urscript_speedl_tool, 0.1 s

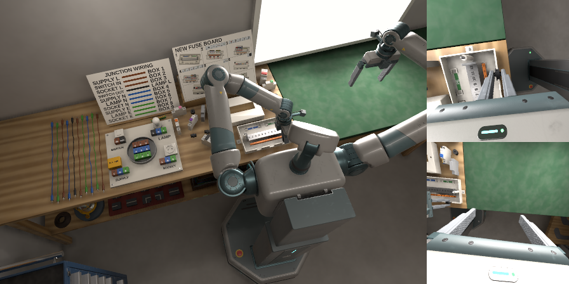R 647 1057 858, 0 100 0, 98 0 19, 128. L 331 1352 725, 20 98 -7, 24 -12 -96, 20. Base. Camera 1408, -3 88 47, 100 3 0

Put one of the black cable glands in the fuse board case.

speedl(in_tool([0.000, 0.000, 0.000, 0.00, 0.00, 0.00]), a=5) # right
rq_move(0) # right
speedl(in_tool([-0.002, -0.002, 0.015, 0.00, 0.00, 0.00]), a=5) # left
rq_move(255) # left
set_base([0.000, 0.000, 0.00])
